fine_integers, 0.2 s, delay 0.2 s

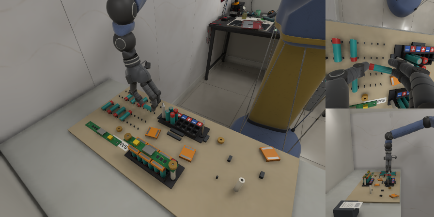R 713 -641 72, 2 23 -97, 14 96 24, 53, tips 0 -39 176, 15 31 176, -15 42 178. Base. Camera 1147 -312 529, -64 -37 -67, -46 88 -5
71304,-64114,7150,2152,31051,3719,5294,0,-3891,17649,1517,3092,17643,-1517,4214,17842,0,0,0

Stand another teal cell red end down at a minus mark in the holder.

69844,-63329,7472,-2515,30862,3010,3825,0,-3034,17500,1517,3099,17691,-1517,2919,17628,-4,1,1
